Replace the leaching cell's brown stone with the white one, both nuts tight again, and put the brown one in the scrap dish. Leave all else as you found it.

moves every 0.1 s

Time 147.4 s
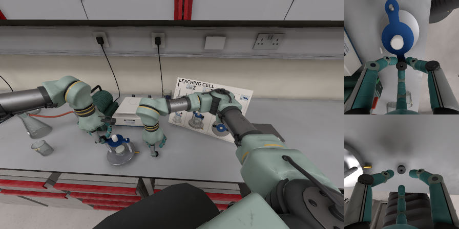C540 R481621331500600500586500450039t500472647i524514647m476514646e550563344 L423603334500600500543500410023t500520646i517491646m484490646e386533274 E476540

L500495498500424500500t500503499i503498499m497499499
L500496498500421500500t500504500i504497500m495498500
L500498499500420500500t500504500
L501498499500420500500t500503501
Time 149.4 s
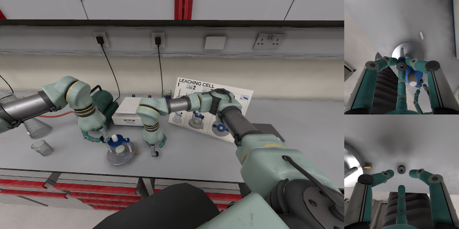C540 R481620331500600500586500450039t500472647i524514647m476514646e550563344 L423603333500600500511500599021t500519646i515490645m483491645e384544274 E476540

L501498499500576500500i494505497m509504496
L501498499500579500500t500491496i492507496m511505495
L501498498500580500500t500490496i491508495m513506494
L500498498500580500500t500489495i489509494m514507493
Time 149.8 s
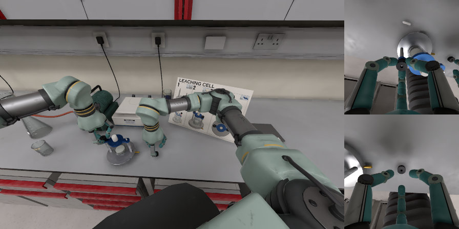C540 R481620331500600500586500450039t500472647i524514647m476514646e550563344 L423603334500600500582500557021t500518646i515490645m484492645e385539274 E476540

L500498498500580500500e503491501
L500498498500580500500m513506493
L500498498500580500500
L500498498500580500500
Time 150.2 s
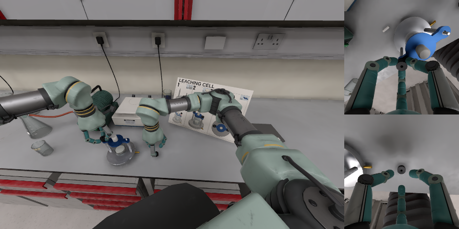C540 R481621331500600500586500450039t500472647i524514647m476514646e550563344 L423603334500600500596500472020t500518646i515491645m484492645e385536274 E476540

L500498498500580500500
L500498498500580500500
L500498498500572500500t500491496i491506495m510505495
L500497498500531500500t500497499i497502499m503502499
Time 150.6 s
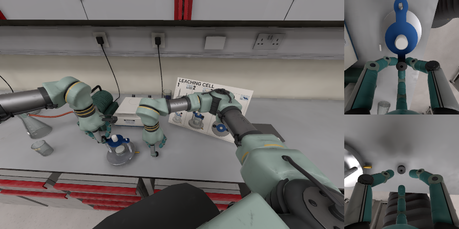C540 R481621331500600500586500450039t500472647i524514647m476514646e550563344 L423603333500600500540500408020t500518646i516491645m484491645e386533274 E476540

L500496499500483500500t500501500i501500500m499500500
L500495499500445500500t500503500i502500500m498499500e500509503
L500495499500427500500t500504500i502499500m497499500
L500496499500422500500t500504500i502498500m497498500
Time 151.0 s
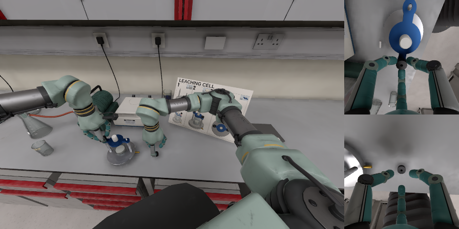C540 R481621331500600500586500450039t500472647i524514647m476514646e550563344 L423602334500600500568500427025t500521646i518490646m482490646e386534274 E476540

L501497498500420500500i502498500
L501498499500420500500t500502500i502499500m498499500
L501499499500420500500t500502500i502499500m498499500
L501500498500420500500i502499500
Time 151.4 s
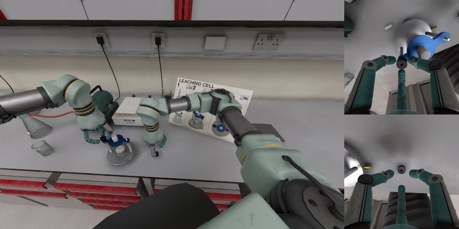C540 R481621331500600500586500450039t500472647i524514647m476514646e550563344 L423602334500600500600500507032t500525646i520488646m480489646e385537274 E476540

L500500499500420500500m498499501
L500501498500420500500i501499501
L500502499500420501500t500497501i498501501m502501501
L501501499500420501500t500496500i497502500m504502500e500518503
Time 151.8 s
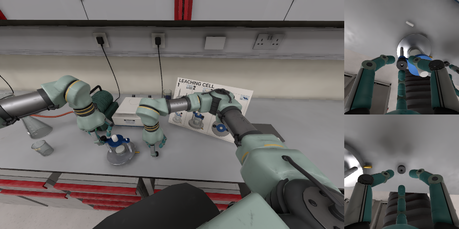C540 R481621331500600500586500450039t500472647i524514647m476514646e550563344 L423603334500600500557500582034t500525646i522487647m478488647e385541274 E476540

L501501499500424501500t500496500i496503500m505502500
L501500499501444500500t500497500i498501500m502501500
L500500498500472500500t500496499i495503498m505503498
L500499498500512500500t500497500i497501500m502501500
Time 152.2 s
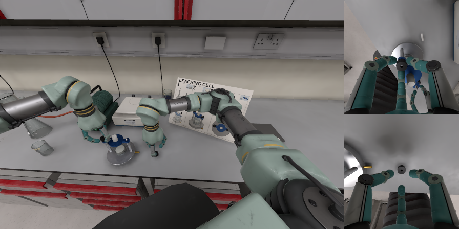C540 R481621331500600500586500450039t500472647i524514647m476514646e550563344 L423603334500600500493500600025t500520646i518490646m482490647e384545275 E476540

L501499498500545500500t500497499i495503498m505503498
L501499499500567500500t500494497i492505496m510505495
L501499499500577500500t500492496i490506495m512506494
L501498499500580500500t500491496i489507494m513506494
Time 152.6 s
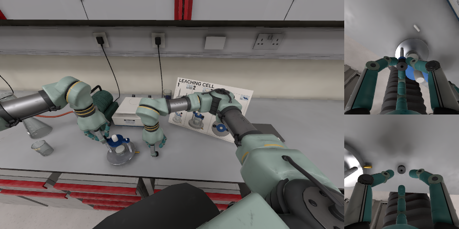C540 R481621331500600500586500450039t500472647i524514647m476514646e550563344 L423603334500600500549500587021t500519646i515491645m484491646e385542274 E476540

L501498499500580500500t500490495i488507493m514507493
L501498498500580500500t500489495i486508492m515508492
L500498498500580500500
L500498498500580500500
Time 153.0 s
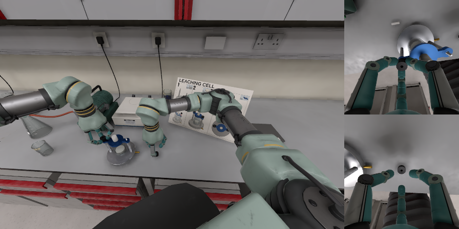C540 R481621331500600500586500450039t500472647i524514647m476514646e550563344 L423603334500600500599500516020t500518645i515491645m485491646e385537274 E476540

L500498498500580500500e503495502
L501498498500580500500
L500498498500580500500
L500498498500580500500
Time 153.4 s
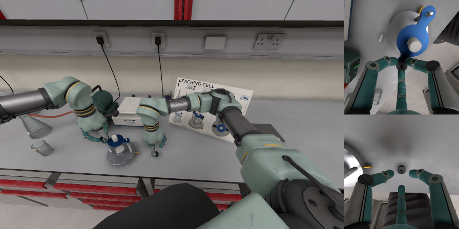C540 R481621331500600500586500450039t500472647i524514647m476514646e550563344 L423603334500600500575500433020t500518645i515491645m485491646e386535274 E476540

L500498498499572500500t500492497i490506495m511506495
L500497498500531500500t500497499i496502498m504502498
L500496498500483500500t500501500i501500500m499500500
L500495498500445500500t500502500i502499500m498499500
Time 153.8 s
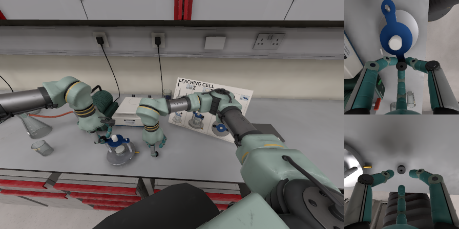C540 R481621331500600500586500450039t500472647i524514647m476514646e550563344 L423603333500600500536500407022t500519646i517491646m484490646e386533274 E476540

L500495499500427500500t500504500i502498500m497499500
L500496499500422500500t500504500i502498500m497499500
L500497499500420500500
L501498499500420500500t500502500i502498500m497499500
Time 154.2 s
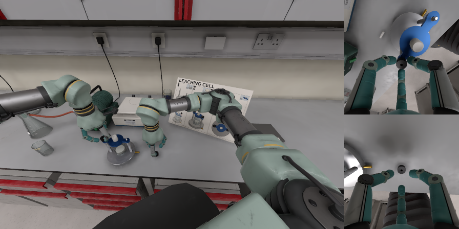C540 R481621331500600500586500450039t500472647i524514647m476514646e550563344 L423602334500600500593500463029t500523646i519489646m481489646e386535274 E476540

L501499499500420500500t500502500i502498500m497499500e498515502
L501500499501420500500t500502501i502499501
L500501498500420500500i502499501m498499501
L500501498500420500500
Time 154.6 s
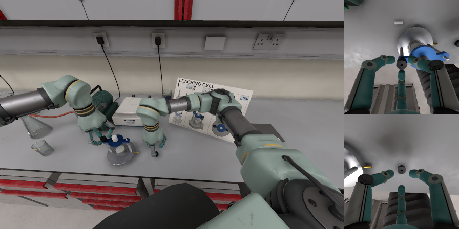C540 R481621331500600500586500450039t500472647i524514647m476514646e550563344 L423603334500600500587500549034t500525647i522487647m478488646e385539274 E476540

L500502498500420500500t500496500i497502500m503501500
L501501499500420501500t500495500i495503500m505502500
L501501499500424501500t500495500
L501500499500444500500t500496500i496502500m504502500
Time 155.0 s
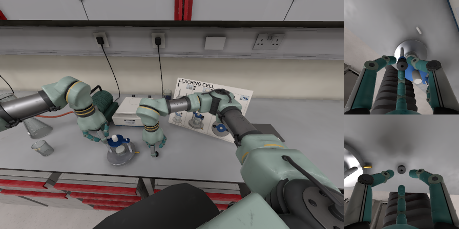C540 R481621331500600500586500450039t500472647i524514647m476514646e550563344 L423603334500600500517500599026t500521647i518490647m482489647e384543275 E476540

Lt500496499i495503498m504503498
Lt500491496i490506495m510506495
Lt500487494i485509492m515509492
Lt500487494i485508492m515509492
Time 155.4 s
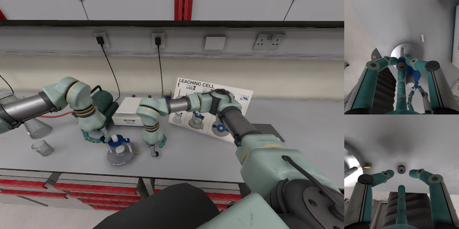C540 R481621331500600500586500450039t500472647i524514647m476514646e550563344 L423604334500600500489500599021t500519646i515492646m484490646e384545274 E476540

hold
L501498499500513501500m514509492
L501498499500537501500
L501498499500559500500
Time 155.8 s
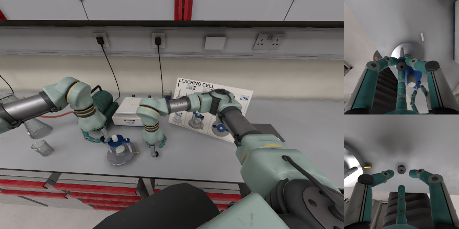C540 R481621331500600500586500450039t500472647i524514647m476514646e550563344 L423604334500600500502500600020t500518646i515491646m484491646e384544275 E476540

L501498499500573500500
L501498498500578500500e503490501
L501498498500580500500
L500498498500580500500
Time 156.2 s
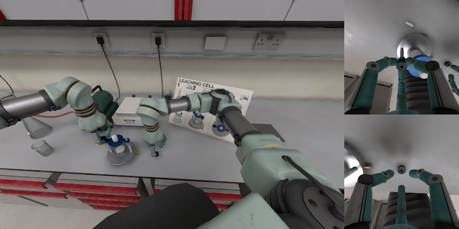C540 R481621331500600500586500450039t500472647i524514647m476514646e550563344 L423604334500600500575500566020t500518646i514491646m484492646e385540274 E476540

L500498498500580500500i487510492m515507492
L500498498500580500500
L500498498500580500500
L500498498500580500500
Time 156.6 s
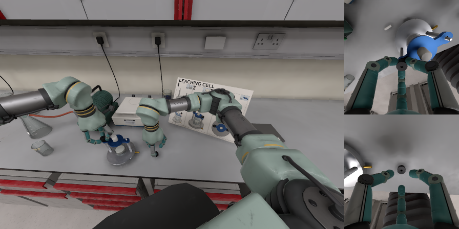C540 R481621331500600500586500450039t500472647i524514647m476514646e550563344 L423604334500600500598500483020t500518646i515491646m484491645e385536274 E476540

L500498498499580500500
L500498498499580500500
L500498498500580500500
L500497498500554500500t500494498i493505497m507504497
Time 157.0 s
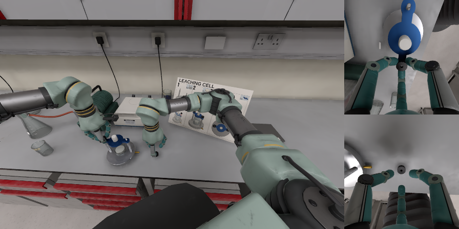C540 R481621331500600500586500450039t500472647i524514647m476514646e550563344 L423604334500600500549500413020t500518646i515491646m484491645e386533274 E476540

L500496498500506500500t500501500i500500501m501500500
L500495498500461500500t500502500i501499500m499499500e500506502
L500495499500434500500t500503499i502499499m498499499e499512503
L500496499500424500500t500503500i502498499m497499500e498513502
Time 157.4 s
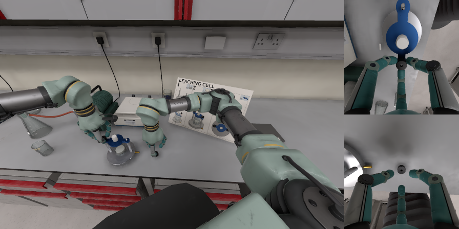C540 R481621331500600500586500450039t500472647i524514647m476514646e550563344 L423603334500600500560500420024t500520646i518490647m483489646e386533274 E476540

L500497499500421500500t500505500i504497499m495498500e499510502
L500498499500420500500
L501498499500420500500i503498500
L501499499500420501500i502499501m498499501
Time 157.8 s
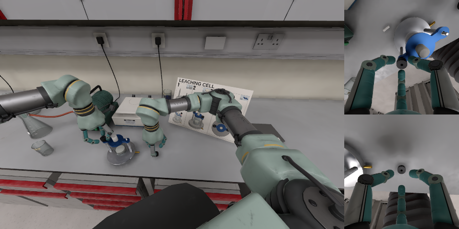C540 R481621331500600500586500450039t500472647i524514647m476514646e550563344 L423602334500600500600500496034t500525646i521487646m479488646e386536274 E476540

L501500498500420501500
L500501498500420500500t500501501
L500501498501420500500e498517502
L500502499501419500500t500496500i496503500m505503500
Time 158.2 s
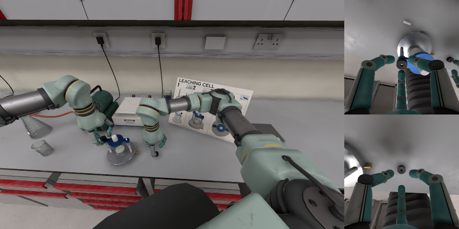C540 R481621331500600500586500450039t500472647i524514647m476514646e550563344 L423603334500600500566500575036t500526647i523487647m477487647e385539274 E476540

L501502499500420500500t500494500
L501501499500433500500i495503500m505503500
L501499499500457500500t500499500i499501500m501501500
L501499499500493501500t500496498i494503497m506504497
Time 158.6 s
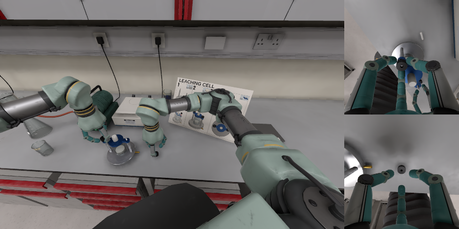C540 R481621331500600500586500450039t500472647i524514647m476514646e550563344 L423603334500600500495500600026t500521647i518490647m482490647e384544274 E476540

L501499499500530501500t500491496i488507494m512507494
L501499499500558500500t500490496i488507494m513507494
L500498499500573500500t500492497i490506496
L500498499500578500500i490506495
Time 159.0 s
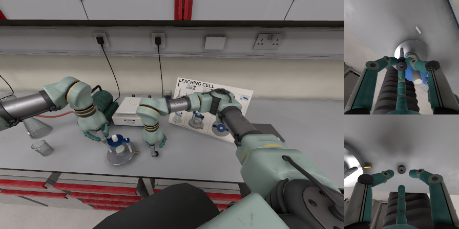C540 R481621331500600500586500450039t500472647i524514647m476514646e550563344 L423604334500600500540500592020t500518646i516491645m484491646e385541275 E476540

L500498498500580500500t500491496i488507494m513507493e503490501
L500498498500580500500t500489495i487508493m515508492
L500498498500580500500i486508493m516509492
L500498499500580500500t500488495
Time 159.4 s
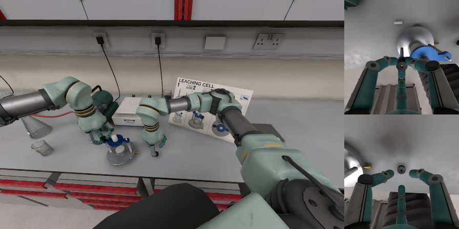C540 R481621331500600500586500450039t500472647i524514647m476514646e550563344 L423604334500600500596500527020t500518646i515492645m484491646e385538274 E476540

L501498498500580500500m515508492
L501498499500580500500
L500498498500580500500
L500498498500580500500
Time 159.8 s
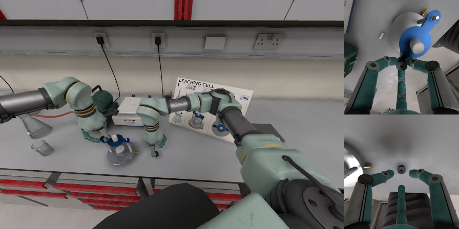C540 R481621331500600500586500450039t500472647i524514647m476514646e550563344 L423604334500600500582500442020t500518646i516491646m485491646e386534274 E476540

L500499498500580500500
L500498498499554500500t500494497i492504496m508505496
L500496499500506500500t500501500i499500500m500501500
L500494499500461500500t500502500i501499500m499499500e501506503
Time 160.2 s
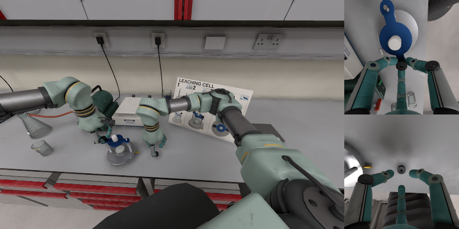C540 R481621331500600500586500450039t500472647i524514647m476514646e550563344 L423603334500600500531500405021t500519646i516491646m484491646e387532274 E476540

L500494499500434500500t500503500i502499500m498499500
L500497498500424500500t500503500i503498500m497498500
L500500498500421500500t500505500i504497500m494497500
L501502498500420500500t500498500i497501499m503502499
